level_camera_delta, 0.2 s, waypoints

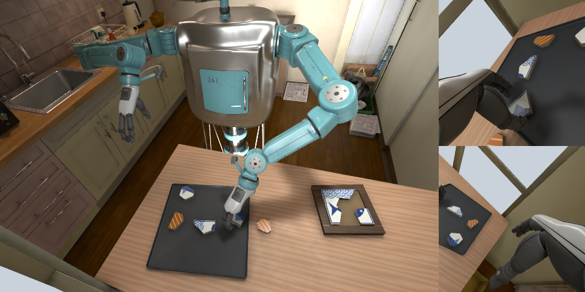R -315 472 576, 0 100 0, -28 0 -96, 96, tips 15 -12 123, 21 106 124, 4 106 125. L -16 727 373, 0 100 0, 61 0 80, 58, tips 15 -10 124, 21 -83 126, 4 -84 126. Base. Camera 765, -7 71 70, 100 10 0

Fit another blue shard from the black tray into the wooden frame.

R500500500 L500506500499500500491t500495500i500505500m500505500 B500500500
